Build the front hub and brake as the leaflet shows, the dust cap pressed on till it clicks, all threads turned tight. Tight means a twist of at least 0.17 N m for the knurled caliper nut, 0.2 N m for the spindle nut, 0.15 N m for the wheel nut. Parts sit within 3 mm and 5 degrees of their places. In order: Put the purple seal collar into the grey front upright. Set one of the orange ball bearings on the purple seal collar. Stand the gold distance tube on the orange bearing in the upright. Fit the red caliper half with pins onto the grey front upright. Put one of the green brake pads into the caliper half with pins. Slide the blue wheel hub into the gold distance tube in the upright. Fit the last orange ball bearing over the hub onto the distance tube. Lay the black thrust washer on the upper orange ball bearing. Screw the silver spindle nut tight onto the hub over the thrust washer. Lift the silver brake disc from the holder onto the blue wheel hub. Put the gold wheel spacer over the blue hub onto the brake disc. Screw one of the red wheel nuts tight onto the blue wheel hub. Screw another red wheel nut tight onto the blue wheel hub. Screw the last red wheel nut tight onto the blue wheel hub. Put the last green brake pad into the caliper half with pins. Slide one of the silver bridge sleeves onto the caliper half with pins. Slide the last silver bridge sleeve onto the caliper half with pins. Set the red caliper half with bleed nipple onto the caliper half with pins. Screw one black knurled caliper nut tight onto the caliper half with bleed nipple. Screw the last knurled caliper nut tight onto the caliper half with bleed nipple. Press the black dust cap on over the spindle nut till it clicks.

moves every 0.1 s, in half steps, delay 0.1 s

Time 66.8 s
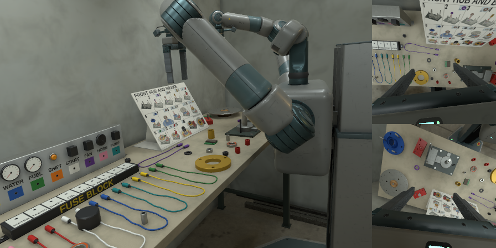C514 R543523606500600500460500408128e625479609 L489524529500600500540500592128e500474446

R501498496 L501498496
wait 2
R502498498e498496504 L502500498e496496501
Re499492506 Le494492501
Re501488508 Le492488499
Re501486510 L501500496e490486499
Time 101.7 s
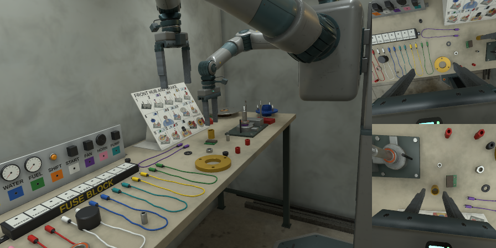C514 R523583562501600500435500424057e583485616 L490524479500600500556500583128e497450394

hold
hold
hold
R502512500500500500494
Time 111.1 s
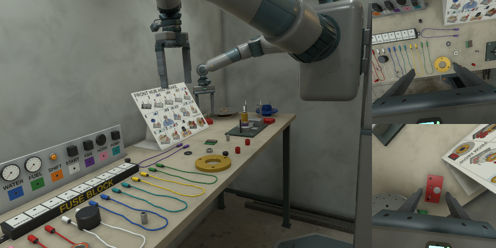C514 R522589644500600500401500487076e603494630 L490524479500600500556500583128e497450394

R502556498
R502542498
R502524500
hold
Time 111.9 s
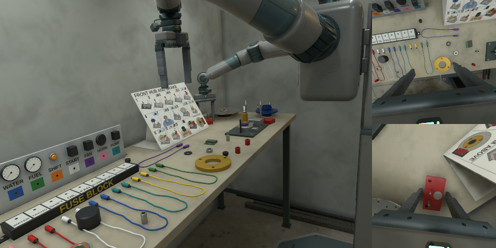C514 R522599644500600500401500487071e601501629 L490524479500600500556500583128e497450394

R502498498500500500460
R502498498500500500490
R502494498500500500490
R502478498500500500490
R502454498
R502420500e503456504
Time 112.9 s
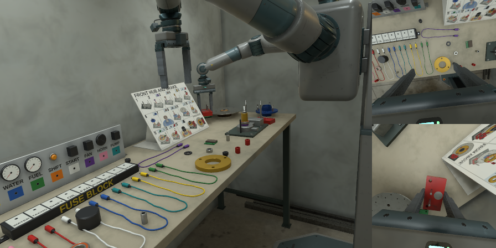C514 R523583643500600500401500486058e604491631 L490524479500600500556500583128e497450394

R582430440498468500500
R600450430498462500500
R602456424498460500500
R603458422498458498500e586474519
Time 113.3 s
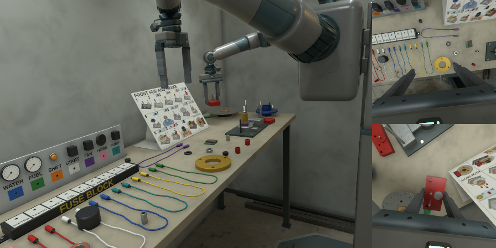C514 R535569634499600500405499470058e619481636 L490524479500600500556500583128e497450394

R603460420498458498500e581474514
R603462420498458498500e577474510
R605468421500458498500
R607474419500458498500
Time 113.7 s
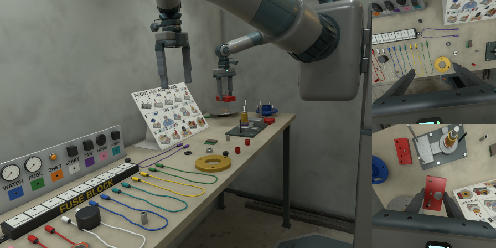C514 R553563621499600500416500447058e635476639 L490524479500600500556500583128e497450394

R605482419498458498500
R603490422498460500500e562502502
R594498429498462500500e554504501
R576504443498470500500
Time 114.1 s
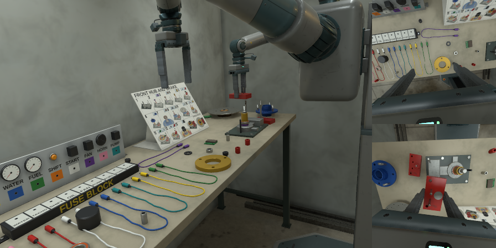C514 R569559609500600501430500429058e648475640 L490524479500600500556500583128e497450394

R554508456498478498500
R529508475
hold
R504500497500498500500
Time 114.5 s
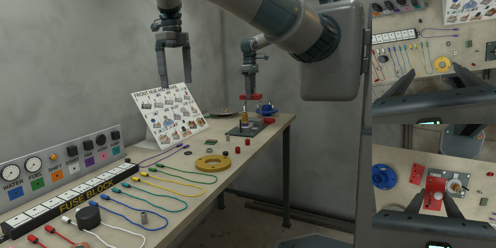C514 R582561599500600500443500418058e654476641 L490524479500600500556500583128e497450394

hold
hold
hold
hold
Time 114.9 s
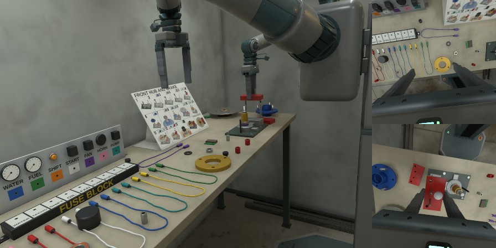C514 R583561599500600500444500417058e655477641 L490524479500600500556500583128e497450394

R500504498
R501514496
R501524496
R500530498
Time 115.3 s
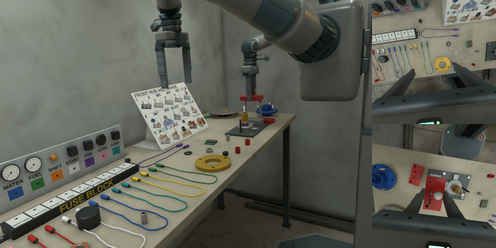C514 R583563599500600500444500417058e654477641 L490524479500600500556500583128e497450394

R502542498
R502554498e487524504
R502562498e483526504
R502564498e483530504
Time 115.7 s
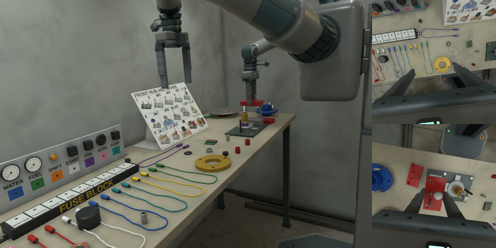C514 R583570599500600500444500417058e653481641 L490524479500600500556500583128e497450394

R502564498e483530504
R502560498
R500548498
R502536498
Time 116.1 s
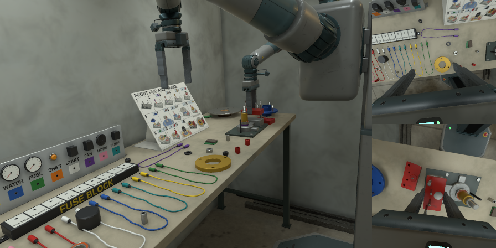C514 R583583599500600500444500417058e650486642 L490524479500600500556500583128e497450394

R500518498
hold
hold
hold
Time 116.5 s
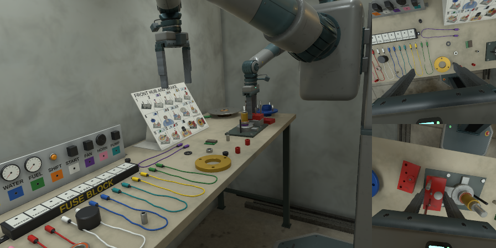C514 R583588599500600500444500417058e649489642 L490524479500600500556500583128e497450394

R502498498500500500510
hold
hold
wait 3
R500480498500500500503
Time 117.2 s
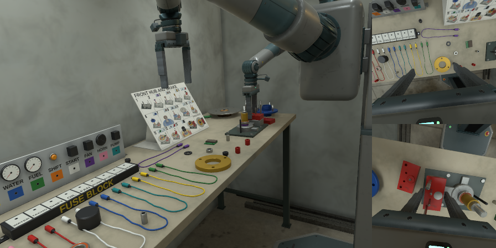C514 R583588599500600500444500417068e649489642 L490524479500600500556500583128e497450394

R500458498
R500426500
R502404498e515450494
R499386496500502500500e517442494
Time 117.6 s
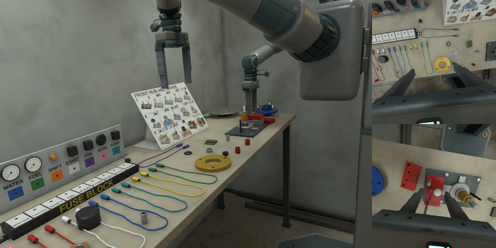C514 R582579599500600500444500417071e650487642 L490524479500600500556500583128e497450394

R491384489500508500500e499440490
R464412465500526500500e455448490
R437450442500544500500e401456485
R415484423500556498500e365468483
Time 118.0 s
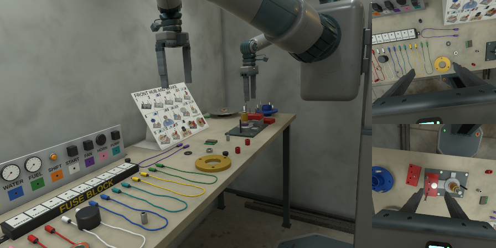C514 R579562595500600500436500423071e651476641 L490524479500600500556500583128e497450394

R406500415500560500500e352476473
R406510413500562500500e355486467
R410516414500564502500e360494460
R410524416500564502500e365504455
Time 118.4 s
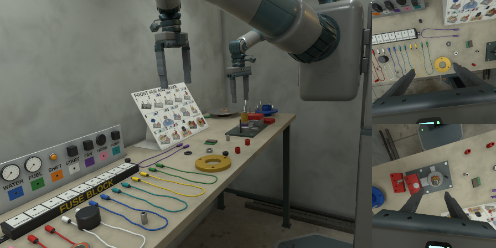C514 R562562581501600501413501451071e626471636 L490524479500600500556500583128e497450394

R410530416500562502500e369512449
R411540420498560502500e376520444
R413546420500558502500
R417552425500558502500
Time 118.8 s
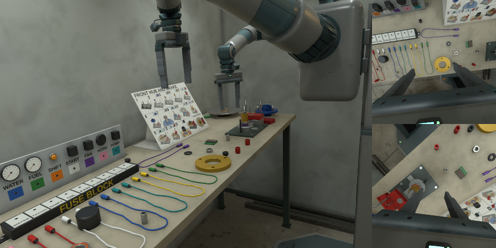C514 R546568566501600500401501487071e602472627 L490524479500600500556500583128e497450394

R417554425500558502500
R419556425500558502500
R421558427500556502500
R428562432499550504500e420550431
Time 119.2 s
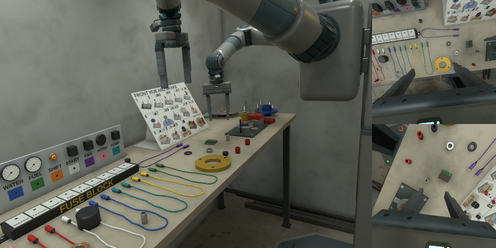C514 R531578552501600500403501523071e583479615 L490524479500600500556500583128e497450394

R437564444499544504500e435548439
R458560462499530504500
R478548481500516502500
R493528493500506502500
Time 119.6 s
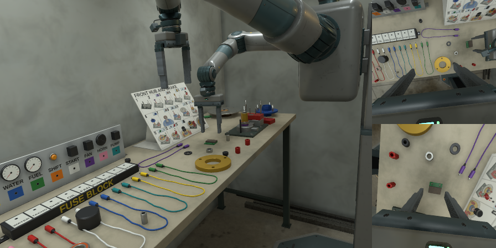C514 R521589543501600500411501546071e570487604 L490524479500600500556500583128e497450394

hold
R502502500
hold
hold
hold
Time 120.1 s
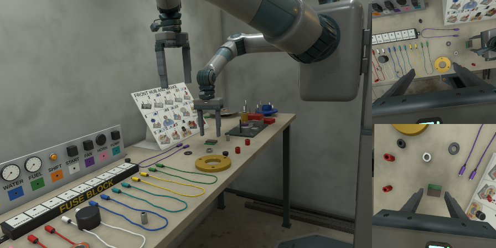C514 R520592542500600500412500547071e569490602 L490524479500600500556500583128e497450394

hold
R504498502
hold
hold
hold
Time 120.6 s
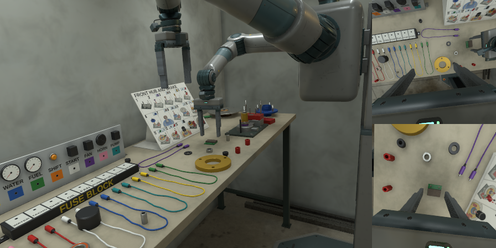C514 R520592542500600500412500547071e569490603 L490524479500600500556500583128e497450394

R502516502
R501534504500502500500
R501546504
R502544502
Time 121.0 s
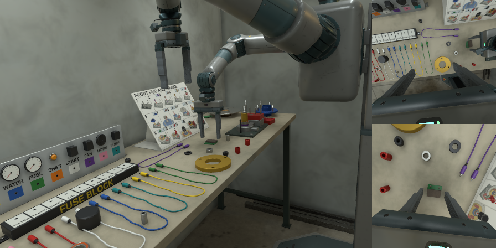C514 R520595543500600500412500548071e569492603 L490524479500600500556500583128e497450394

R502528500
R502512500
R502502500
hold
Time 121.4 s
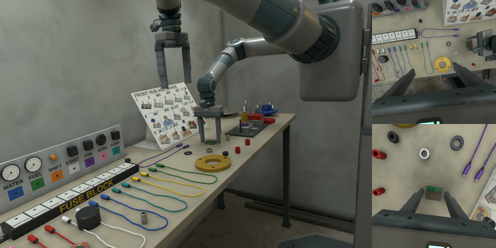C514 R520600543500600500412500548071e569496602 L490524479500600500556500583128e497450394

hold
R502498500500500500460
R502498500500500500460
R502498500500500500460
R504498501500500500490
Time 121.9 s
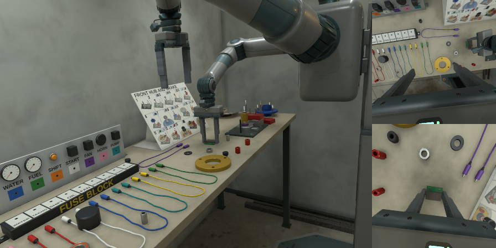C514 R520600543500600500412500548051e568496602 L490524479500600500556500583128e497450394

R504494501500500500490
R504478501500500500490
R502454500
R504422502500504502500
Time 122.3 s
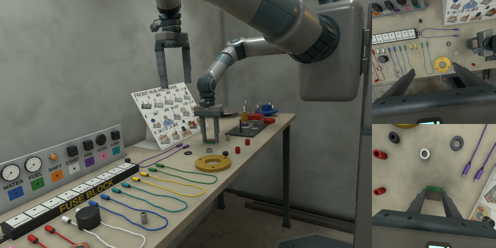C514 R520599543500600500412500548051e569495602 L490524479500600500556500583128e497450394

R509400505500510500500e515432512
R524402519500532500500
R540420533500556500500
R553444543500574500500
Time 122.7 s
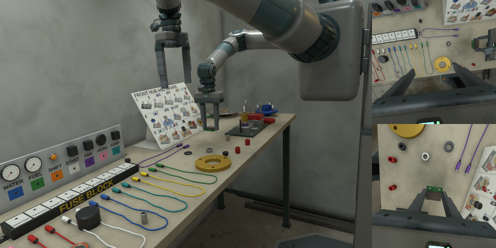C514 R522583545500600500418500558051e571485605 L490524479500600500556500583128e497450394

R558458548500580500500
R558466550500582500500e555466543
R558468550500582500500
R558468548500582498500
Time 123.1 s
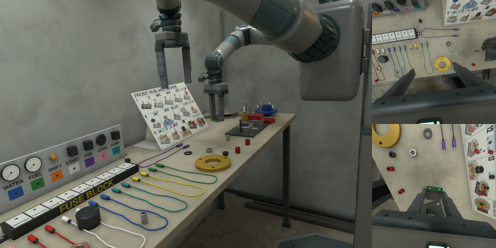C514 R531576553499600500455500589051e581477613 L490524479500600500556500583128e497450394

R559468546498584498500
R558468548500584500500
R558470550500584500500e564476536
R558470550500582500500e568472535
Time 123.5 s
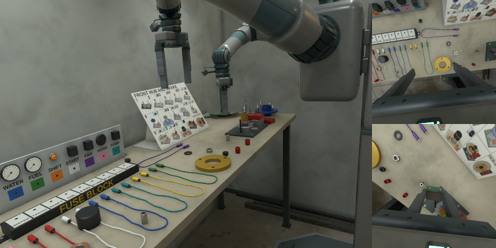C514 R541570562499600500505500600051e592472621 L490524479500600500556500583128e497450394

R558468548500582498500e567472531
R559468546500582498500e571476531
R558470548500582498500e571482529
R558476548500582500500e577482530
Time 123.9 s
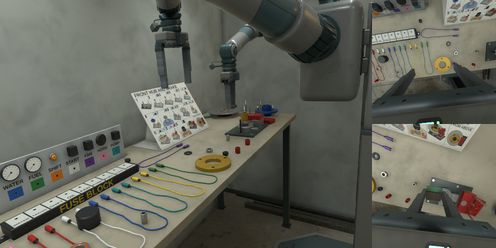C514 R551565570500600500553500585051e605467627 L490524479500600500556500583128e497450394

R558484548500582500500
R558488548500584500500
R558494548500584498500
R558494548500582500500e574500519
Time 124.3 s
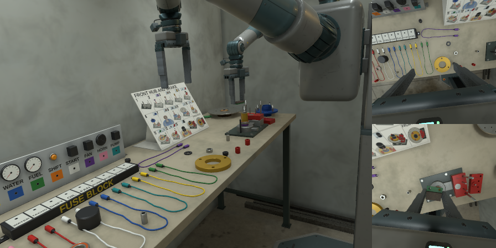C514 R561562579500600500588501547051e619465632 L490524479500600500556500583128e497450394

R558494548500582500500e576502518
R558494548500582500500e579502516
R558494548500582498500e577506514
R558498548500582498500e577508512
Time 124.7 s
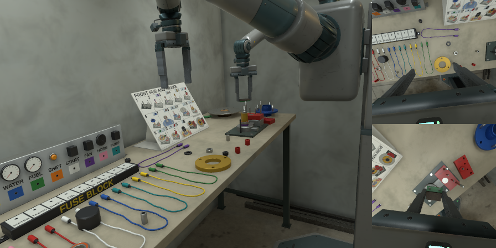C514 R571561588499600500600501498051e634465636 L490524479500600500556500583128e497450394

R557502546500580498500
R550522539500570500500
R538542531502556500500e543544513
R524554517502534500500e520558515
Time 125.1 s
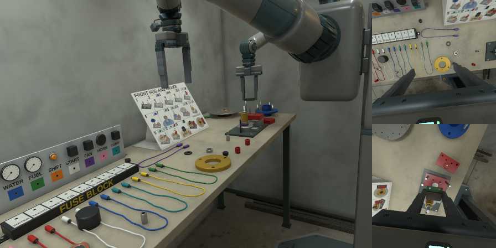C514 R579563595500600499590500457051e648468639 L490524479500600500556500583128e497450394

R511552507e499550510
R504536501
R500516498500500500500
hold
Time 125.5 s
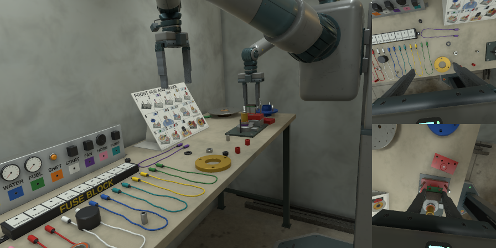C514 R582572598500600500583500444051e650476641 L490524479500600500556500583128e497450394

hold
hold
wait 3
R500498498
hold
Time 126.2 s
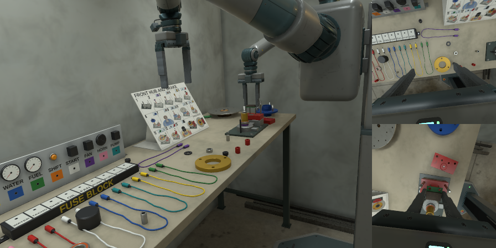C514 R582572597500600500583500444051e650477641 L490524479500600500556500583128e497450394

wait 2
R500504500
R502512500
R502520498
R502524498
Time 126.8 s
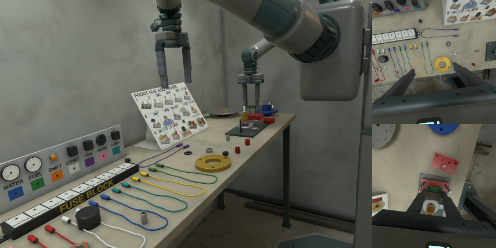C514 R582574598500600500583500444051e649477641 L490524479500600500556500583128e497450394

R502532498e490528503
R502538500e495542505
R502536500e497538506
R502528500e496526503
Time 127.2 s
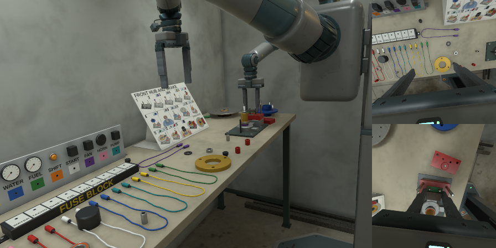C514 R582579597500600500583500444051e648481641 L490524479500600500556500583128e497450394

Re496514501
R500506498
hold
hold
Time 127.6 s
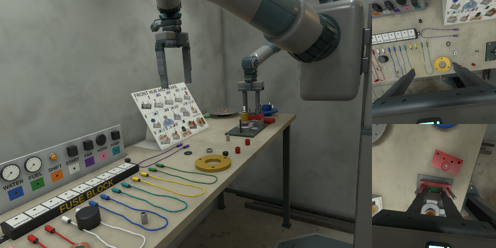C514 R582583598500600500583500444051e648485642 L490524479500600500556500583128e497450394

R502498498
R502498498500500500511
hold
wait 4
R502480498500500500515
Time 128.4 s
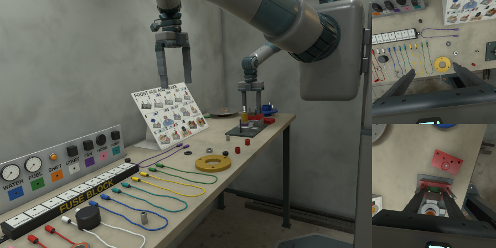C514 R582583597500600500583500444062e648485642 L490524479500600500556500583128e497450394

R502460498
R502430500
R502408500e521454495
R505390505500496500500e527446491
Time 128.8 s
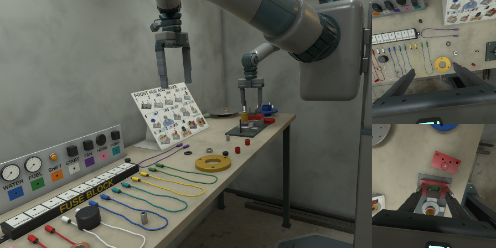C514 R582577597500600500583500444077e650483642 L490524479500600500556500583128e497450394

R512390516500492500500e541450491
R531422544500476500500
R551464573500462500500
R565502593500452498500
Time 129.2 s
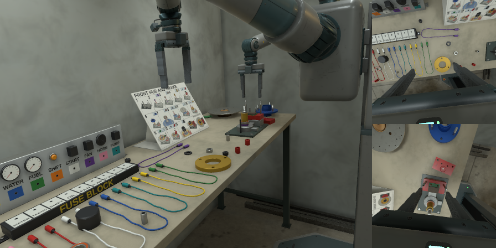C514 R584559601499600500586501449077e658475640 L490524479500600500556500583128e497450394

R570520602500450498500
R570530602500448498500
R568534599502448500500e591540481
R566536597502448500500e581536480
